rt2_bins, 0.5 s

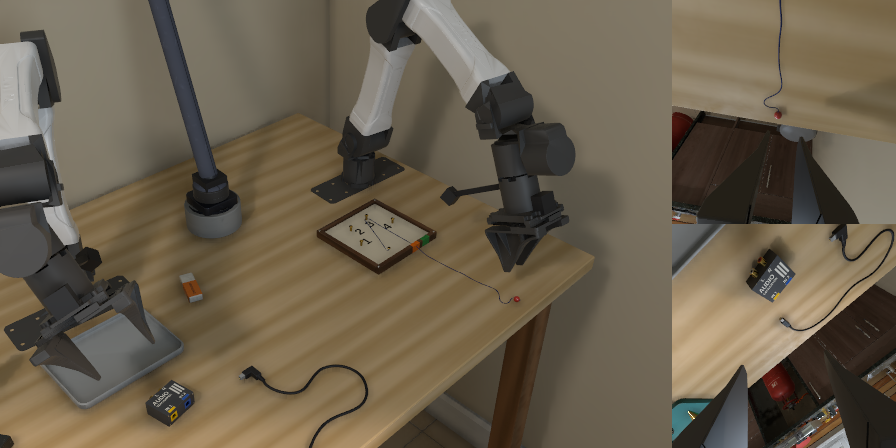R 324 -335 129, 59 19 -78, 24 89 40, 75. L 469 252 59, 44 -5 -90, 2 100 -5, 28. Camera 1001 -579 792, -62 54 -57, 66 76 0

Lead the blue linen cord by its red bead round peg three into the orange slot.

0 128 128 128 128 128 128 0 120 129 152 128 128 128 161
